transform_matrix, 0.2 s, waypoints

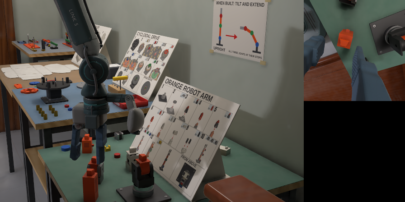R 521 -200 129, 0 0 -100, 80 -60 0, 55. Base. Camera 212 -1135 567, 43 86 -27, 89 -45 0
matrix: 0.605 0.796 -0.001 0.521 0.796 -0.605 -0.001 -0.200 -0.001 -0.001 -1.000 0.129; gripper: 0.055
base: 0.000 0.000 0.000

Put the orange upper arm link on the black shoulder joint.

matrix: 0.588 0.809 -0.004 0.518 0.809 -0.588 0.004 -0.196 0.001 -0.006 -1.000 0.126
